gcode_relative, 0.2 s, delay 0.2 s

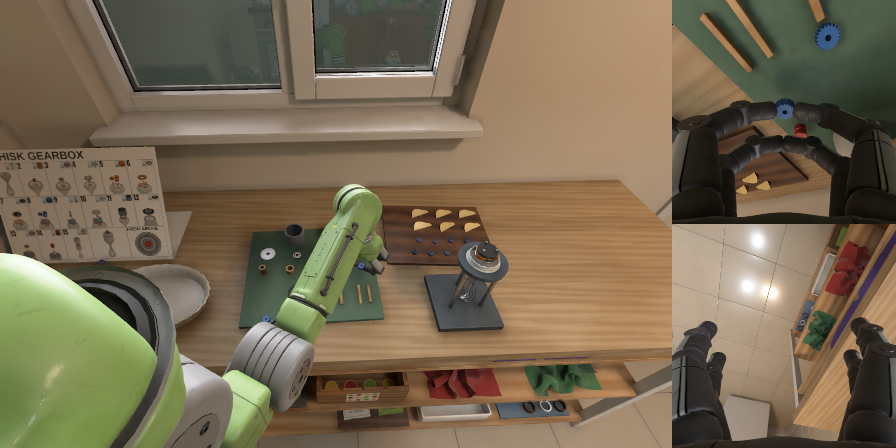R 473 -425 185, 0 0 -100, 64 77 0, 126, tips 18 -74 147, 18 74 147, -18 74 147, -18 -74 147. L 587 211 43, 26 -1 -97, 6 100 0, 12, tips 18 14 131, 18 -14 130, -18 -6 130, -18 6 130. Base. Head 28 46. Camera 105 38 706, 61 33 -72, 47 -88 0

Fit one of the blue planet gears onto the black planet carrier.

T2 G91 G1 X5.0 Y-35.8 Z32.9 A-0.1 B0.3 C-3.9 S0.0
T2 M100 (thumb) 0.0 -1.1 -0.7
T2 M100 (index) 0.0 2.3 -0.3
